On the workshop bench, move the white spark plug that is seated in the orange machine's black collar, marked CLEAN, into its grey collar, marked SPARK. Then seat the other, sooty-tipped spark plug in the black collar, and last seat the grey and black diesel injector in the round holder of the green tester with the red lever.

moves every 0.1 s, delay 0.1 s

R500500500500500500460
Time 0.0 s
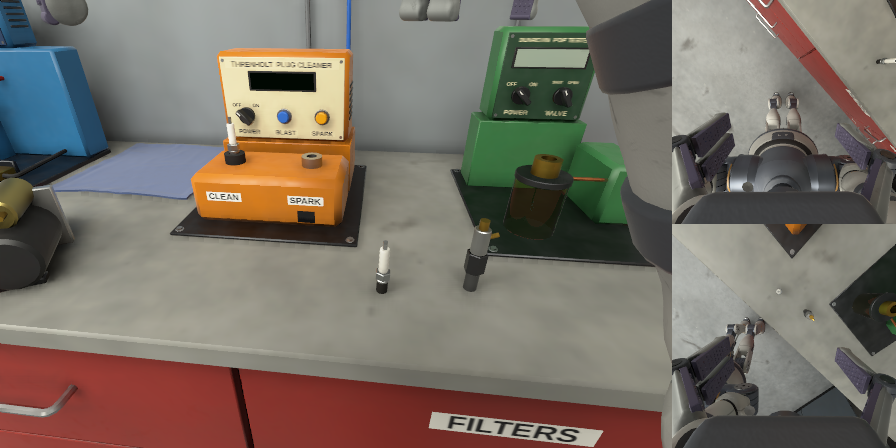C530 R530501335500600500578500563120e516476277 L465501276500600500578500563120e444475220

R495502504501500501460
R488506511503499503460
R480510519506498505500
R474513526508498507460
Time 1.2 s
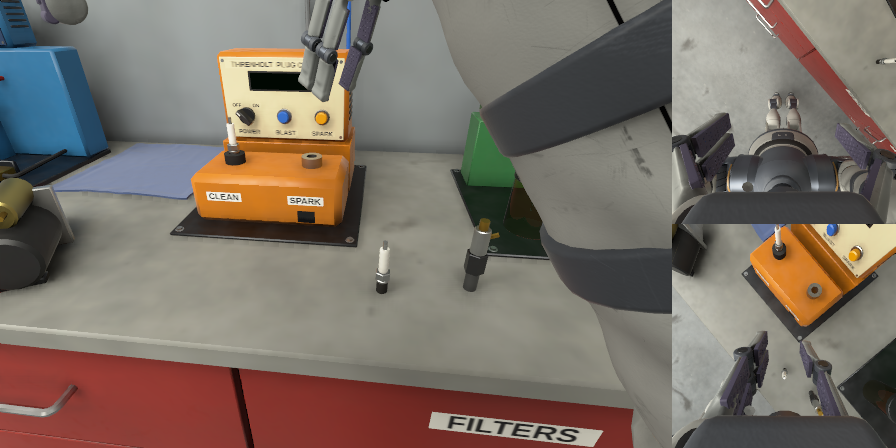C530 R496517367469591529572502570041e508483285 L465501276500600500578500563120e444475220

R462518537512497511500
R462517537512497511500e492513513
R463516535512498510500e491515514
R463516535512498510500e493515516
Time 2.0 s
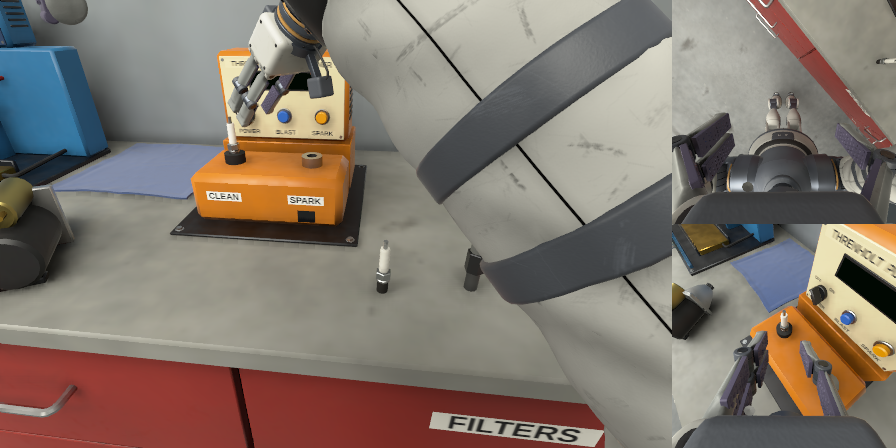C530 R467530393446569548566501575041e505494298 L465500276500600500578500563120e444475220

R488504511505499504500
R493503507503499503500
R496501504
hold
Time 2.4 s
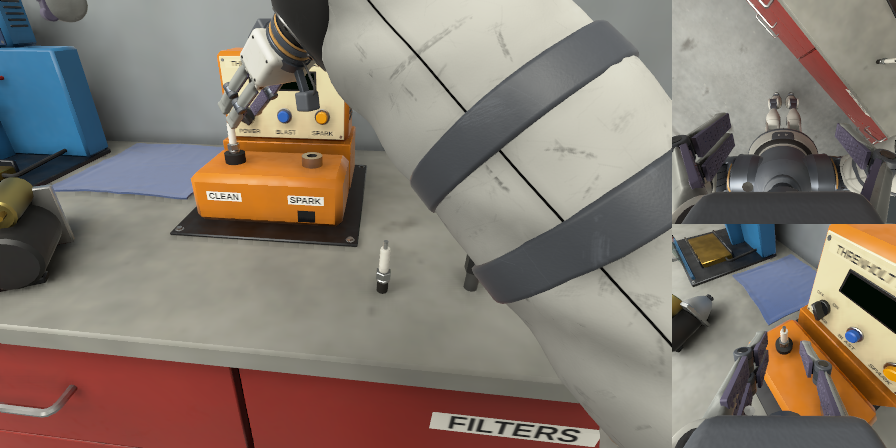C530 R464531397442565550565500576041e505496301 L465501276500600500578500563120e444475220

hold
R499502501
R493508506
R487515512
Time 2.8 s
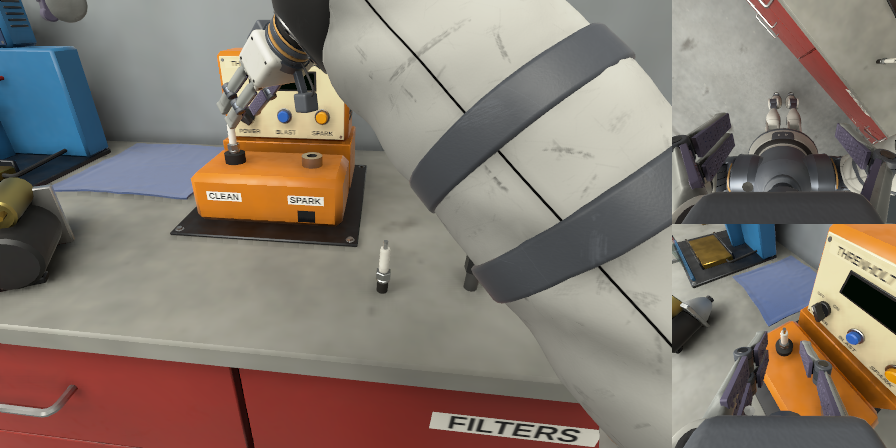C530 R462533398442564550565500576041e504497302 L465500276500600500578500563120e444475220

R483519515
R483518515
R487514512
R491510508
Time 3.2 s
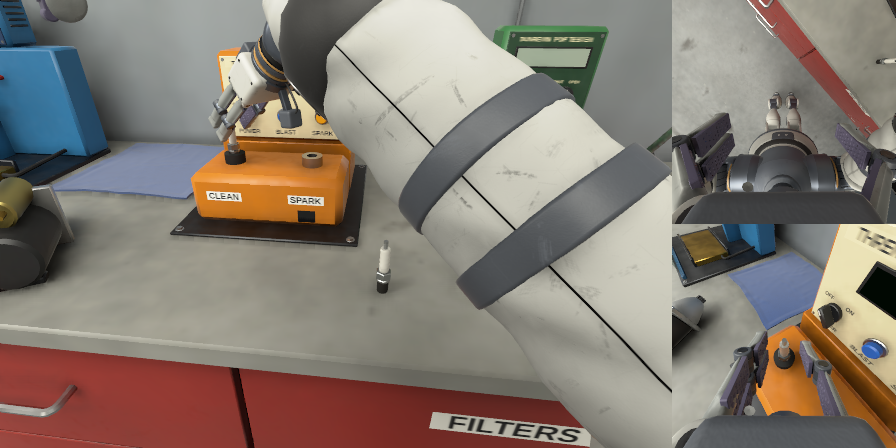C530 R456540403442565550565500576041e504505309 L465500276500600500578500563120e444475220

R495505504
hold
hold
hold
R500500500500500500460
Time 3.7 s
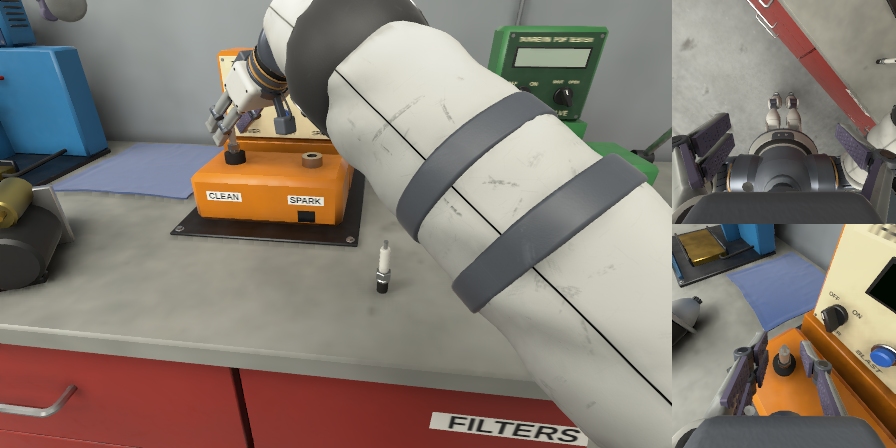C530 R455541404442564550565500576041e505507310 L465500276500600500578500563120e444475220

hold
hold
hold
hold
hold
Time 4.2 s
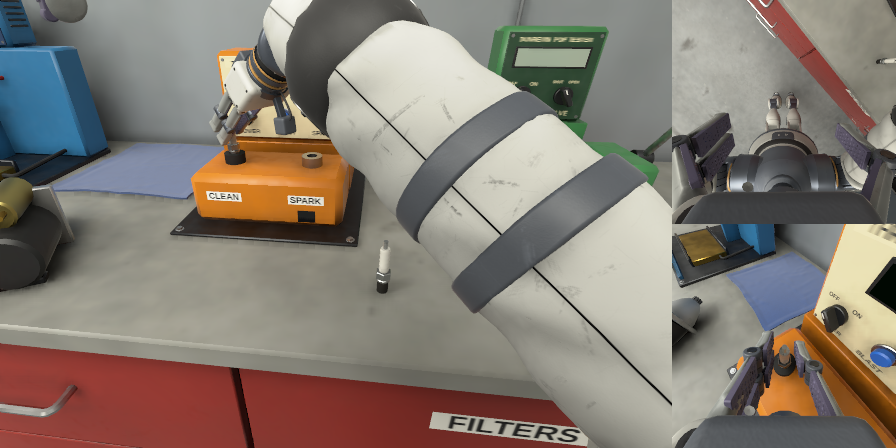C530 R455541404442564550565500576012e505507310 L465501276500600500578500563120e444475220

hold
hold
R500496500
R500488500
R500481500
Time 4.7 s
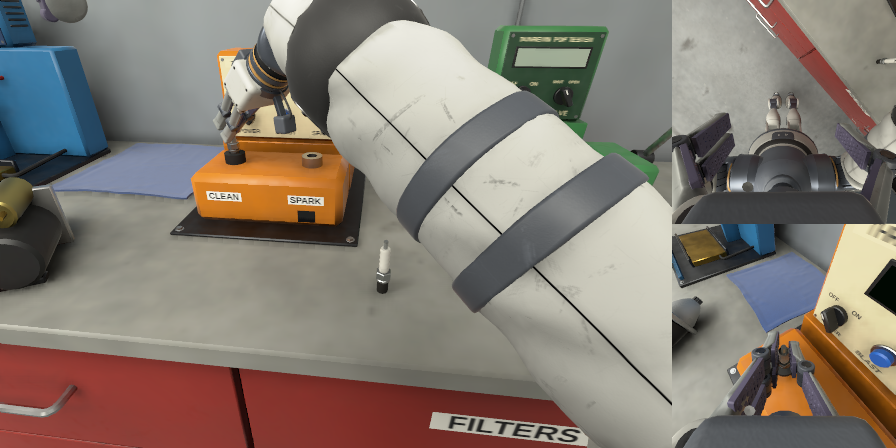C530 R455539404442565550565500576012e505507310 L465501276500600500578500563120e444475220

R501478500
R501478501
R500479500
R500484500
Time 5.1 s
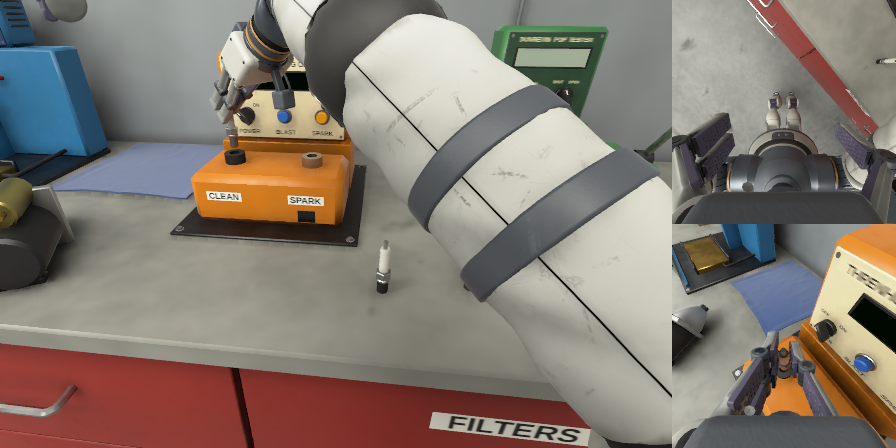C530 R455530404442565550565500576013e508506312 L465501276500600500578500563120e444475220

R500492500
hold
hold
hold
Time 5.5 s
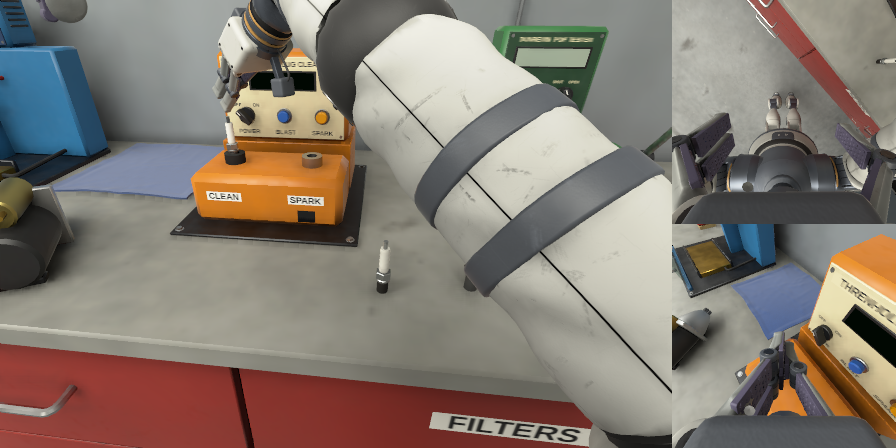C530 R455528404442565550565500576000e509506313 L465501276500600500578500563120e444475220

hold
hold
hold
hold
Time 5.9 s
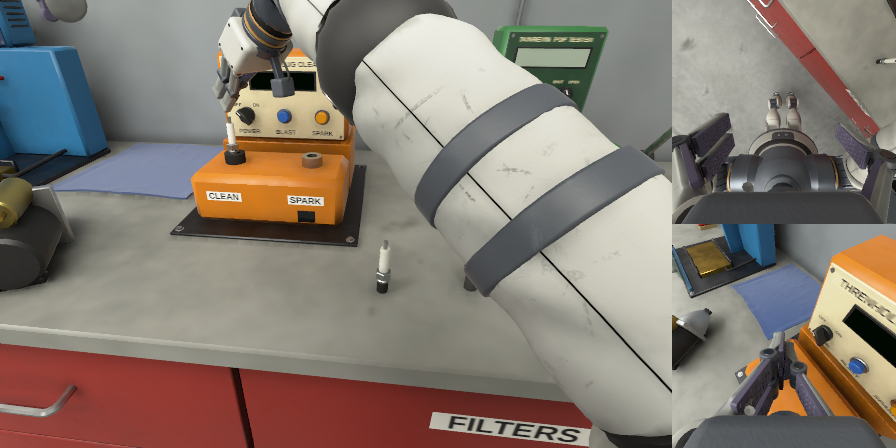C530 R455528404442564550565500576000e509506313 L465501276500600500578500563120e444475220

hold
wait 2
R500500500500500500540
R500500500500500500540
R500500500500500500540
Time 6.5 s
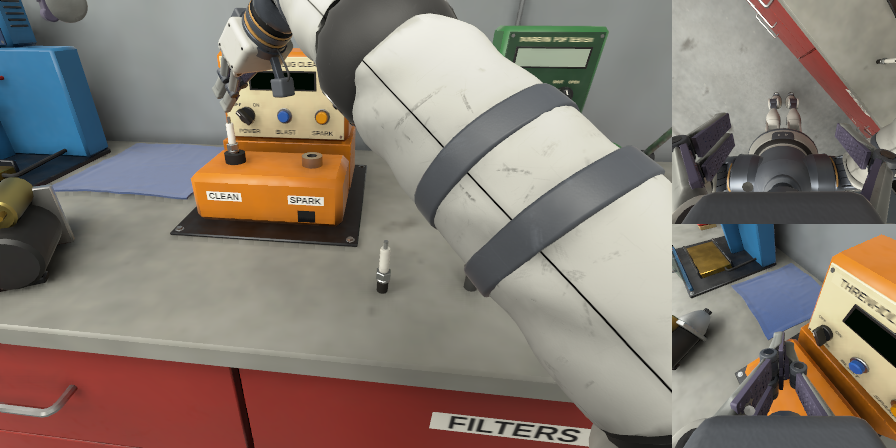C530 R455528404442564550565500576000e509506313 L465501276500600500578500563120e444475220

R500500500500500500540
R500500500500500500532
hold
R500504500
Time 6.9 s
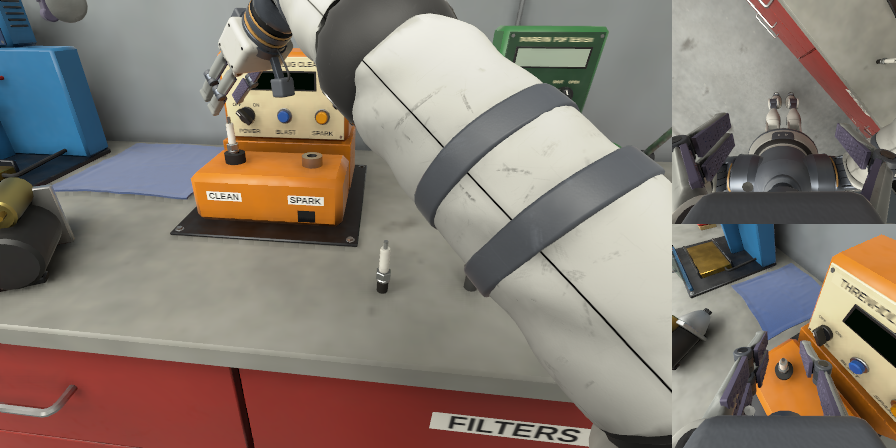C530 R455528404442564550565500576041e509506313 L465501276500600500578500563120e444475220

R500514500
R499522500
R500525500
R500523500
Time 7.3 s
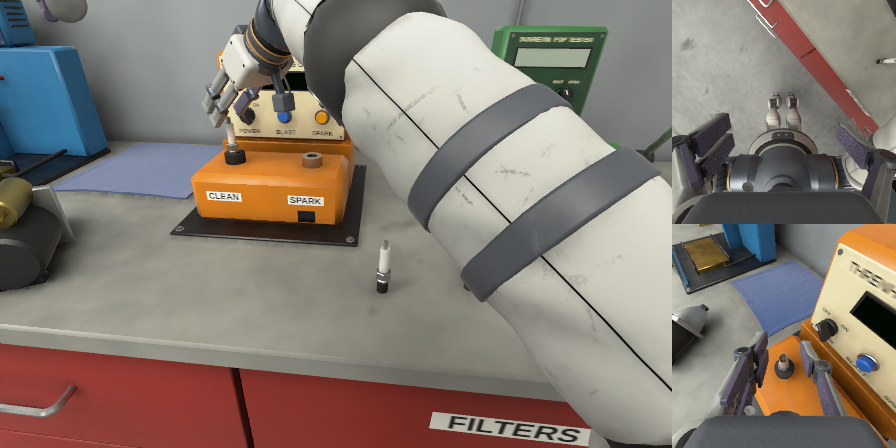C530 R455536404442564550565500576041e507506311 L465501276500600500578500563120e444475220

R500517500
R500511500
hold
R500502499
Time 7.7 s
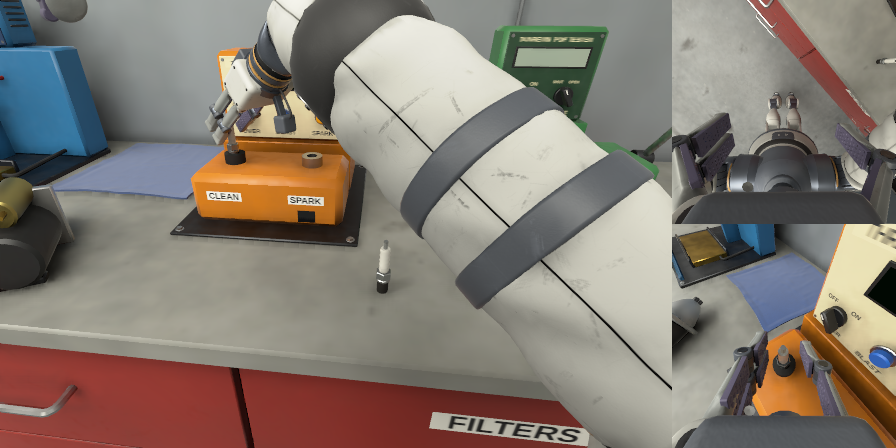C530 R455541404442564550565500576041e505506310 L465500276500600500578500563120e444475220

hold
R500500500
R500500500500500500460
hold
hold
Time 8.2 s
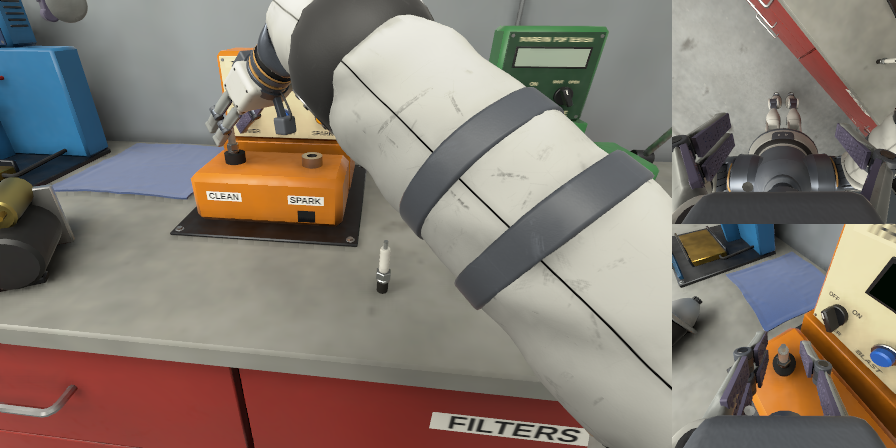C530 R455541404442564550565500576041e505506310 L465501276500600500578500563120e444475220

hold
hold
hold
hold
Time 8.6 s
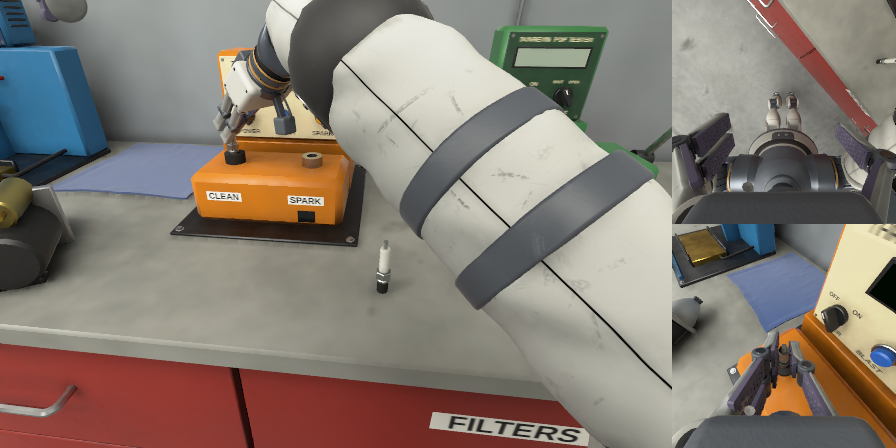C530 R455541404442564550565500576012e505506310 L465501276500600500578500563120e444475220

hold
R500497500
R500490500
R500482500
R501478500
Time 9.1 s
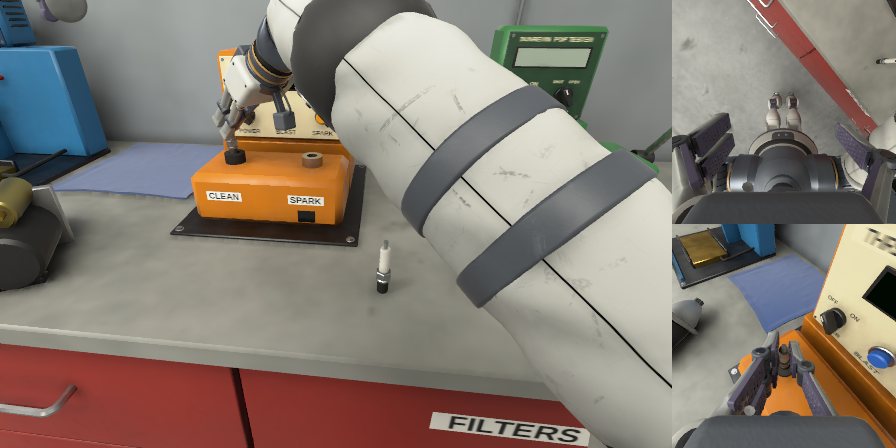C530 R455537404442564550565500576012e506506310 L465500276500600500578500563120e444475220

R501478501
R500478501
R500483500
R500490500
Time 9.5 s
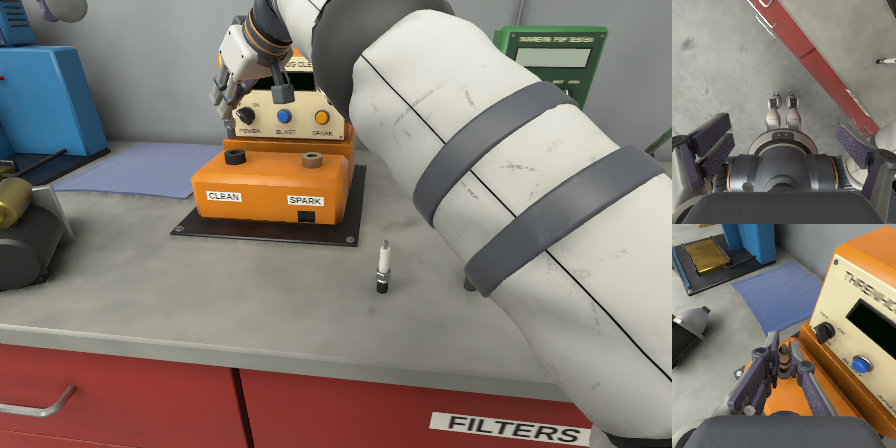C530 R455529404442565550565500576012e509506313 L465501276500600500578500563120e444475220

hold
hold
hold
R512500499
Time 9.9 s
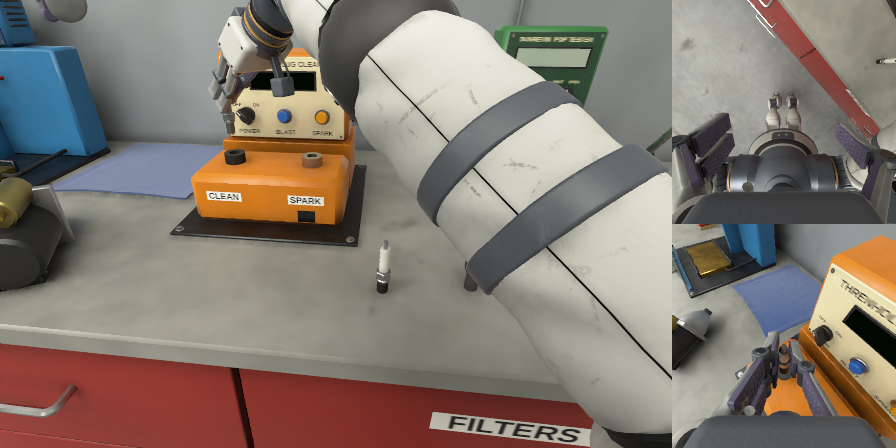C530 R455528404442564550565500576012e510506313 L465501276500600500578500563120e444475220

R526501497
R539502495e501477482
R545503493
R549502494
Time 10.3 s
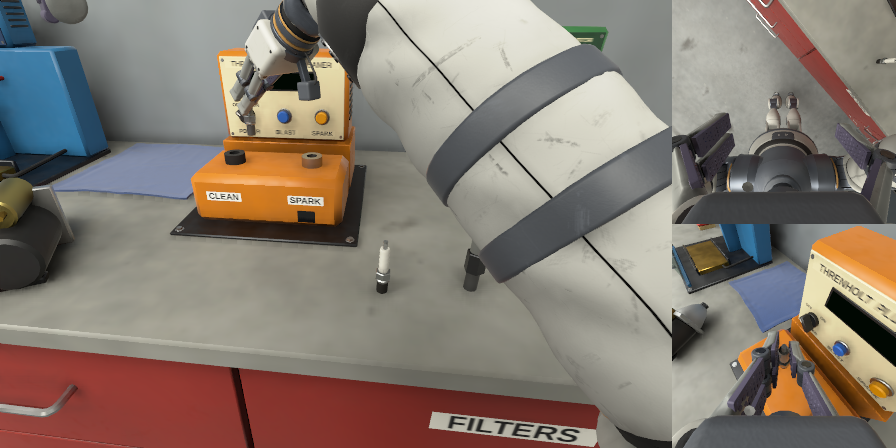C530 R469529403441563550565500576012e510497307 L465501276500600500578500563120e444475220

R549504494
R545505495
R537506495
R522509497
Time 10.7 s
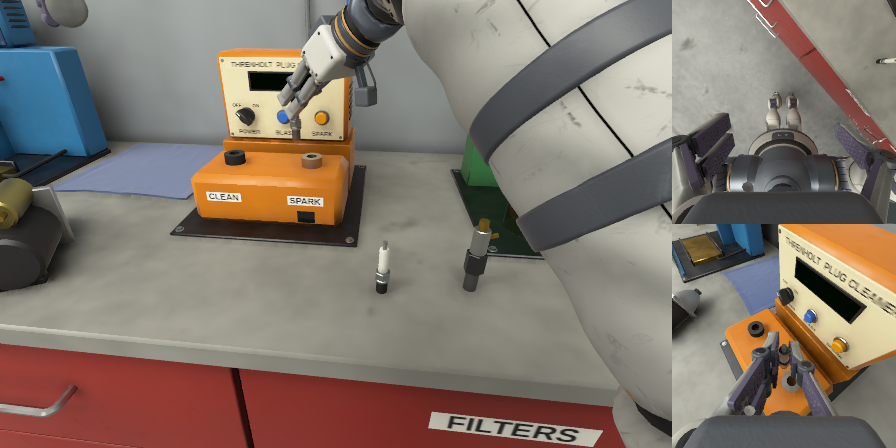C530 R487531401442564550565500576012e517490305 L465501276500600500578500563120e444475220

R510511499
R503510500
R501506500
R501502500
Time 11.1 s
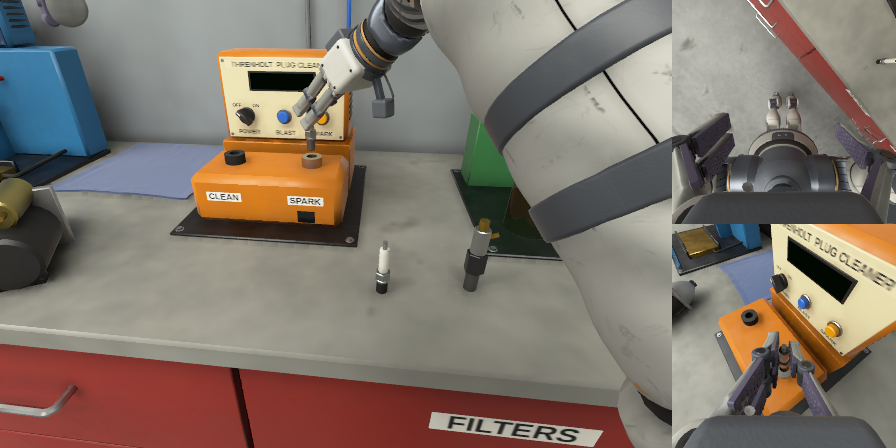C530 R490535401442564550565500576012e518490305 L465501276500600500578500563120e444475220

hold
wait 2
R500501500
R500503500
R499505500
